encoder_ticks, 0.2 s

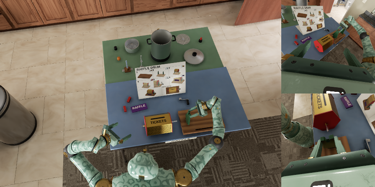R joints 115 59 -98 52 -81 121 -137, 582 -413 181, -1 73 -69, 100 2 0, 39. L joints 112 42 -32 127 -116 103 14, 418 91 444, 50 -72 -48, -77 -63 14, 110. Torso joints 174. Base. Camera -75 -14 1758, 49 -2 -87, -12 -99 -4
3356,2724,934,2635,1122,3427,491,39,3326,2522,1687,3499,733,3223,2211,110,174,0,0,2048

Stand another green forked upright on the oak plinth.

3343,2721,933,2632,1123,3417,490,0,3329,2519,1683,3494,731,3223,2209,110,173,0,0,2048
